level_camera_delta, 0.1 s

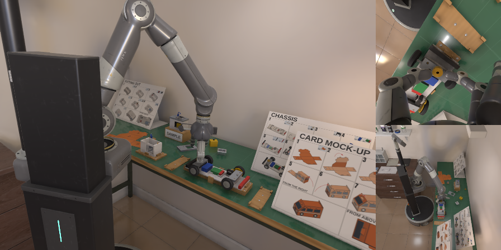R 83 474 929, -1 100 0, 1 0 100, 27, tips 0 -27 158, 30 125 157, 0 24 160, -30 122 159. Base. Camera 539, 2 33 95, 100 -7 0

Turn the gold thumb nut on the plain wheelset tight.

R500500500500497500501t500500500i500500500m500500501r500503497 B500500500
